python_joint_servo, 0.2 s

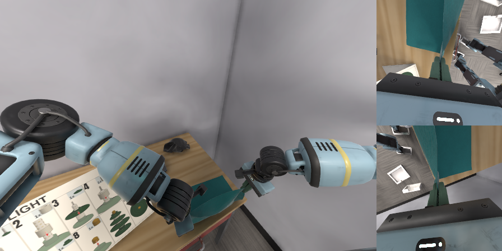R joints 108 62 -123 123 -104 57 -42, 374 -273 932, 12 13 -98, 96 25 15, 2. L joints 111 5 -122 121 -107 60 45, 298 -5 931, 16 -5 -99, -95 -26 -14, 2. Torso joints 509. Base. Head -6 34. Camera 113 -8 1452, 82 -8 -57, -10 -100 0
right.servo_j([1.890, 1.082, -2.140, 2.147, -1.811, 1.001, -0.729])
right.gripper.move(0.002)
left.servo_j([1.936, 0.085, -2.121, 2.103, -1.872, 1.042, 0.786])
left.gripper.move(0.002)
torso.move(0.509)
base.move(0.000, 0.000, 0.000)
head.move(-0.099, 0.601)

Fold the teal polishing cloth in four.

right.servo_j([1.878, 1.030, -2.126, 2.086, -1.780, 1.009, -0.745])
right.gripper.move(0.000)
left.servo_j([1.930, 0.108, -2.126, 2.055, -1.819, 1.025, 0.695])
left.gripper.move(0.000)
